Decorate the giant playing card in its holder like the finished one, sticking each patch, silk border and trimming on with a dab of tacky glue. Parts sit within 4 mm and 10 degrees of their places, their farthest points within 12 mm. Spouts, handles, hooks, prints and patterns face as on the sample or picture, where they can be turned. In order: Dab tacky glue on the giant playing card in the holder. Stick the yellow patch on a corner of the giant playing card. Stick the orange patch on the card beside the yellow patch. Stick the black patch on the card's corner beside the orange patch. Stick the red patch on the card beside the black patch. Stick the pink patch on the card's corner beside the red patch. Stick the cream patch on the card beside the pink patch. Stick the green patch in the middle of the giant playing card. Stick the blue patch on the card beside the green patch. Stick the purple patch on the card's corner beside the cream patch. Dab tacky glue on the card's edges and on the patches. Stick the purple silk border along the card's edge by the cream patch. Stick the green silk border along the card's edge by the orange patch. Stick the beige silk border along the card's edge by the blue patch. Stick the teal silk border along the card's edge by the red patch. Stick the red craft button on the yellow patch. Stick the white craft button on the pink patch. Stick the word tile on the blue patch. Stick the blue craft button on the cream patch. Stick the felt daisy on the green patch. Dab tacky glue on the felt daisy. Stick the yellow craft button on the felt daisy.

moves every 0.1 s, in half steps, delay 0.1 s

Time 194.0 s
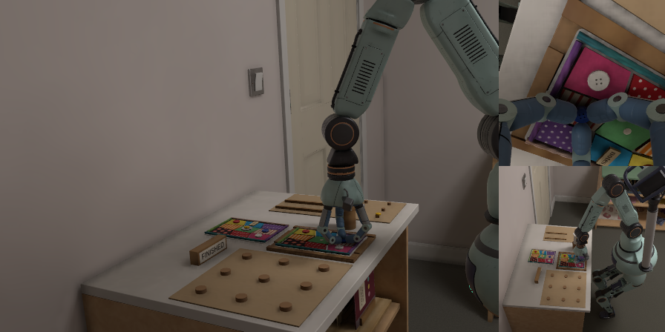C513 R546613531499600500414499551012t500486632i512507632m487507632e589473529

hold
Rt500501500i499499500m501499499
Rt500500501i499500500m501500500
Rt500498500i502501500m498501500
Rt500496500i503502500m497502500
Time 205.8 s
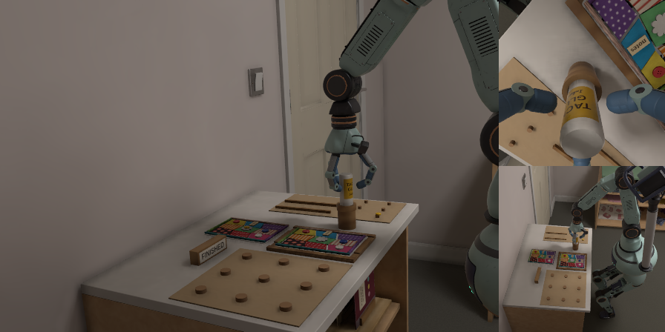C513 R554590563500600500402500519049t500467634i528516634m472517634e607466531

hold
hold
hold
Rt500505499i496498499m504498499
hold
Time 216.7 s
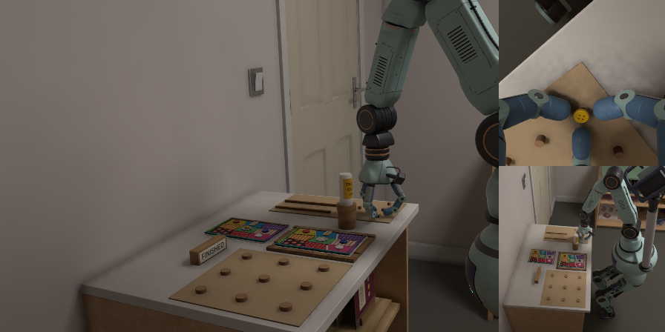C513 R576613575500600500401500512020t500482633i515509633m484509633e599472545

Rt500505500i495497500m505497500
Rt500504500i495497500m505497500
Rt500504500i495497500m505497500
Rt500500499i498499498m502499498
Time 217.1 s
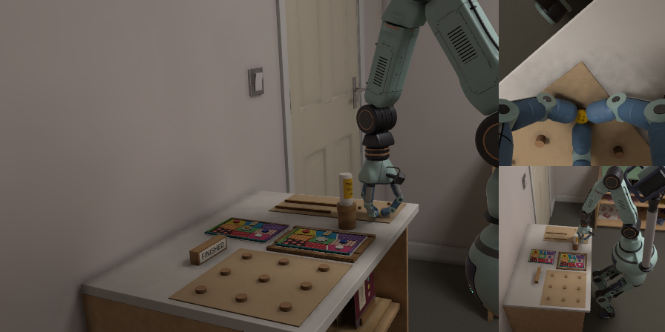C513 R576613575500600500401500512010t500487633i511506634m488507634e599472545

Rt500501498i497498497m503499497
hold
Ri498499498m502499498
hold
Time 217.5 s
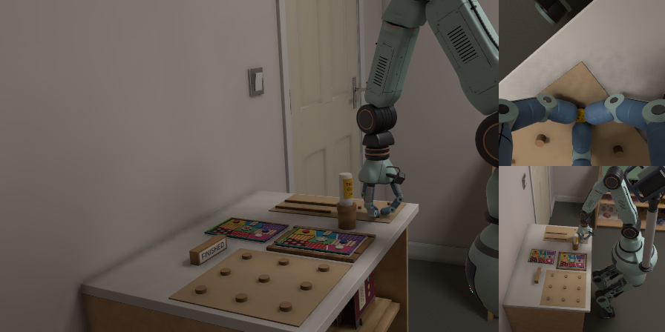C513 R576613575500600500401500512008t500487632i510506632m489506632e599472545

hold
R500488500
R500468500
R497436496
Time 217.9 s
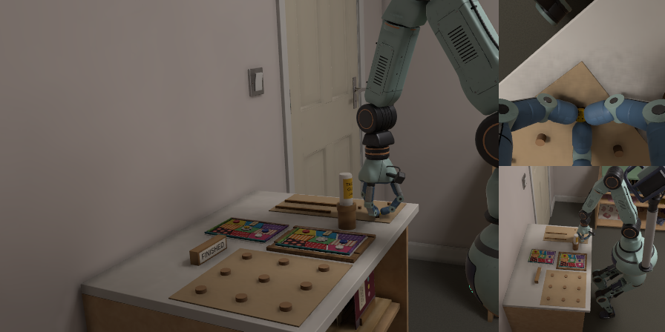C513 R576611575500600500401500512008t500487632i510506632m489506632e601470542

R493408491
R484388484m501498499
R475382477
R457394460
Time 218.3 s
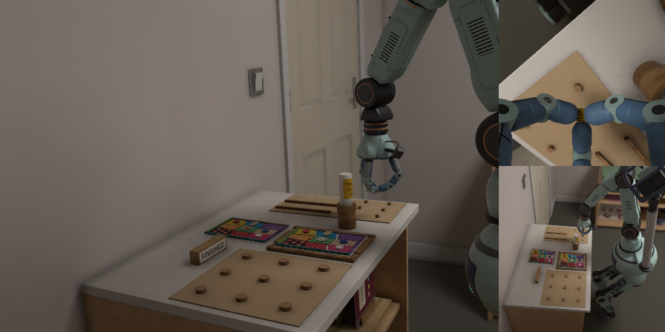C513 R573590573500600501401499512008t500487632i510506632m489506632e616463527

R439412444
R421444427
R410478418
R408516417
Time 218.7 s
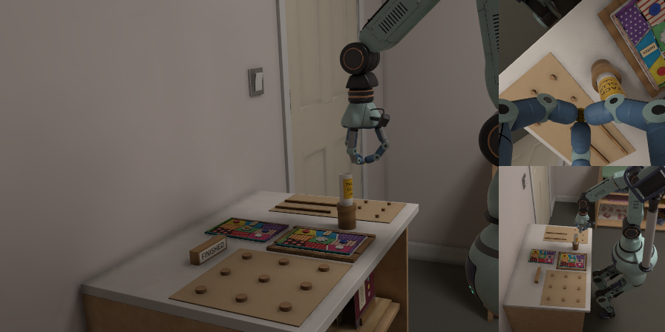C513 R559574560500600501401500512008t500487632i510506632m489506632e621462524

R412546420
R423574429
R435594441
R448608453i500498500
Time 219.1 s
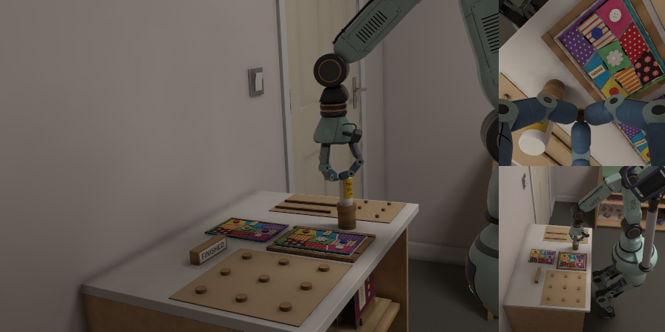C513 R542585544500600501401500512008t500487632i510506632m489506632e604467529

R459610462
R475596477
R489576489t500502499i498499499m502499499
R499550496
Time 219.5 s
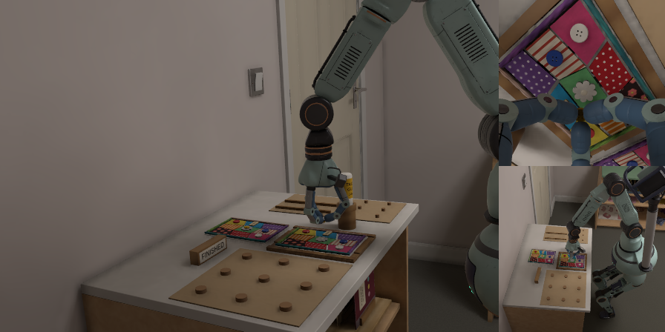C513 R535606537500600500401500512008t500487632i510504632m489505632e586475531

R500530498i498500499
R500514500
hold
hold
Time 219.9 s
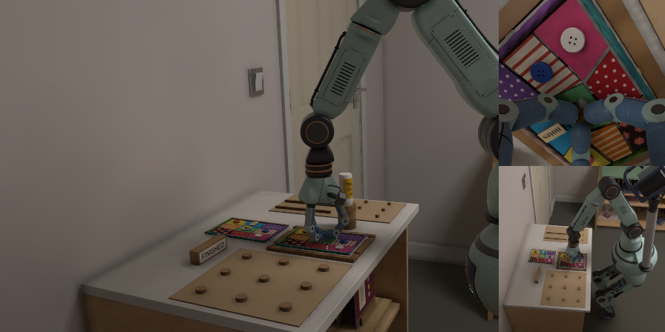C513 R535612537499600500401499512008t500487632i510505632m489506632e583477531

Rm502499499
Rt500501500i499500500m501500500
Rt500499500i501501500m499501500
Rt500496500i503502500m497502500
Ri504502500m496502500
Ri504502500m497502500
Ri503502500
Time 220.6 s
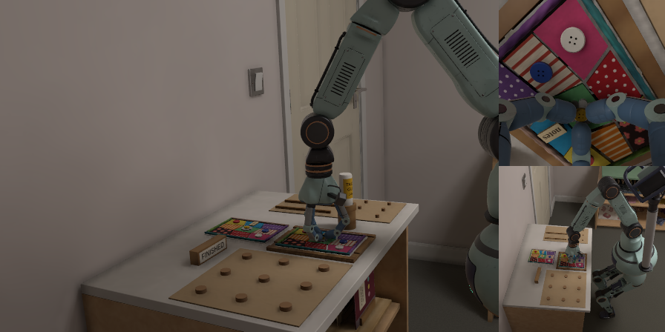C513 R535612537499600500401499512013t500485632i512506632m487507632e583477531

hold
hold
hold
R500488500t500487502i510506500m490506500
R500470498t500482505i520512511m480512511
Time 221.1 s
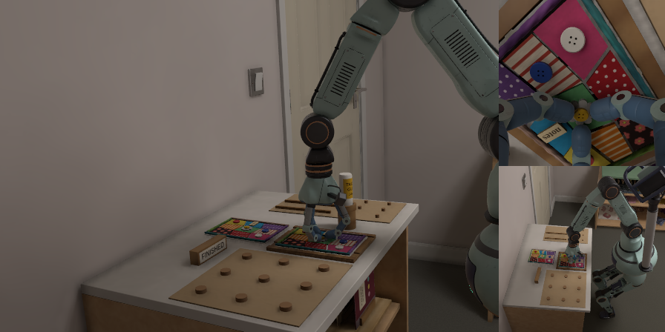C513 R535612537499600500401499512018t500483632i515508632m485508632e584476531

R503442494t500475513i522513513m478513513
R506418487t500478513
R512402473t500485509i511506506m489507506
R517394460i506504502
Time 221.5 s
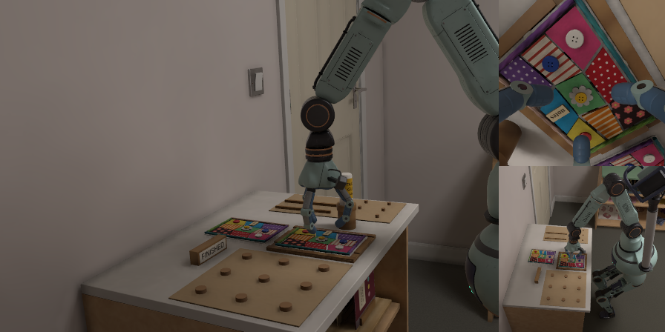C513 R535598535499600500401499512070t500456645i537521645m463521645e597469528

R520394454i503502501
R520402456i501501500
R517426466500498498500
R509452477
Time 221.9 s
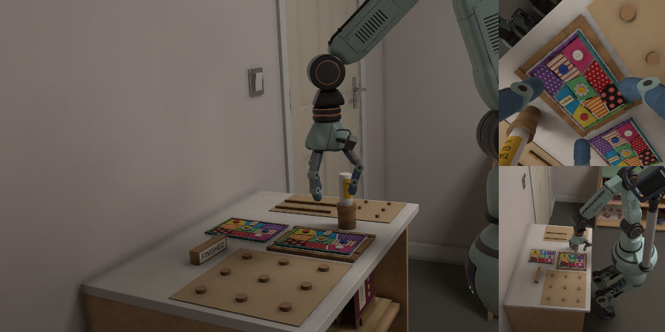C513 R540576526499600501401499512080t500452647i541524647m459524647e614464526

R504476488
hold
hold
hold
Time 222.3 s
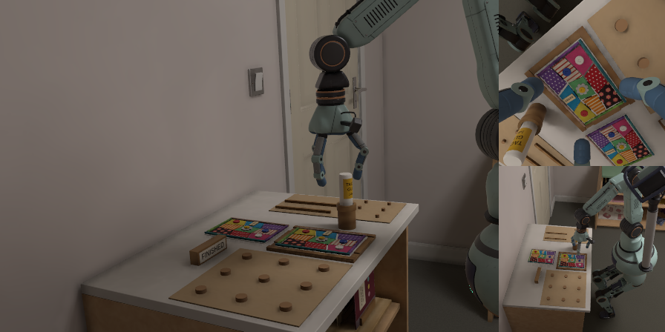C513 R540571524500600501401499511080t500452647i541524647m459524647e616463525

hold
hold
hold
hold
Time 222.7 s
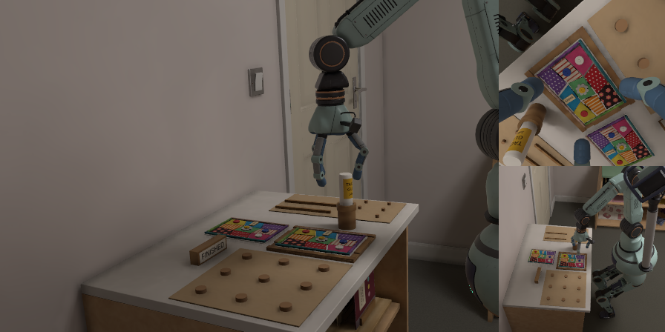C513 R540571524500600501401500511080t500452647i541524647m459524647e615463525

hold
hold
hold
hold
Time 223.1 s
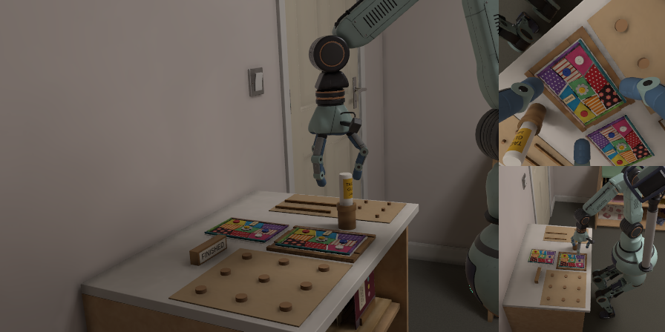C513 R540571524500600501401500511080t500452647i541524647m459524647e615463525

done
